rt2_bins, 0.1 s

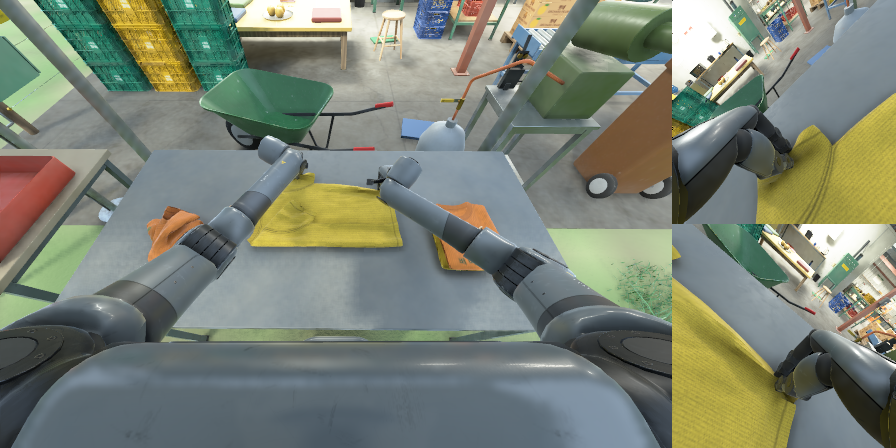R 660 -170 19, 1 0 -100, 100 0 1, 0, tips 16 40 124, 24 52 125, 6 52 125, -13 48 121. L 736 144 21, 1 1 -100, -98 18 0, 0, tips 15 -39 124, 24 -51 125, 6 -51 125, -13 -48 121. Base. Head 0 58. Camera 118 0 649, 53 0 -85, 0 -100 0

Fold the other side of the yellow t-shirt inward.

0 127 128 131 128 128 128 255 128 128 128 128 128 128 128 128 128 128 128 128 126 128 133 128 128 128 255 128 128 128 128 128 128 128 128 128 128 128 128 128 128 128 128 128
